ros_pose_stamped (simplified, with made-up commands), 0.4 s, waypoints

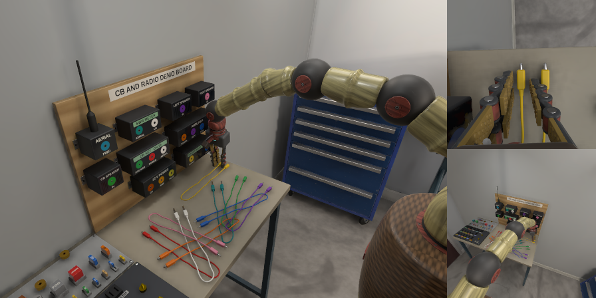R 860 -82 23, 10 -19 -98, -99 -12 -8, 23. Camera 158 736 743, 55 -66 -52, -77 -64 1
pose: {position: {x: 0.8604, y: -0.0821, z: 0.0231}, orientation: {x: 0.742, y: -0.662, z: 0.102, w: 0.035}}
gripper: {position: 0.0229}

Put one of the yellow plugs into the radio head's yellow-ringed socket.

pose: {position: {x: 0.8609, y: -0.0824, z: 0.0206}, orientation: {x: 0.742, y: -0.662, z: 0.102, w: 0.036}}
gripper: {position: 0.0000}
